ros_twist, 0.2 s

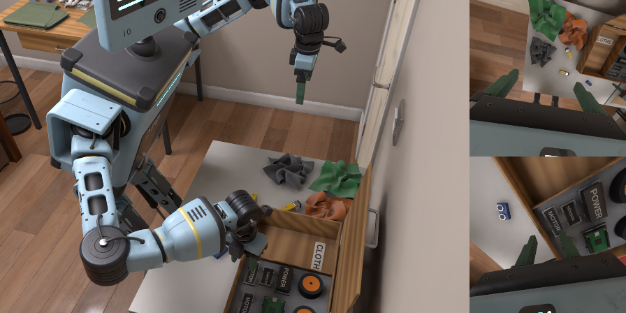R 467 -322 120, 1 0 -100, 97 -25 1, 44. L 522 110 386, 0 0 -100, 0 -100 0, 110. Base. Camera 643 -932 1096, -22 69 -69, 96 29 -2

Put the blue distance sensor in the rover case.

right_twist: {linear: {x: -0.164, y: 0.144, z: -0.009}, angular: {x: -0.02, y: -0.02, z: -0.42}}
right_gripper: {position: 0.044}
left_twist: {linear: {x: 0.000, y: 0.000, z: 0.000}, angular: {x: 0.00, y: 0.00, z: 0.00}}
left_gripper: {position: 0.110}
cmd_vel: {linear: {x: 0.000, y: 0.000}, angular: {z: 0.00}}
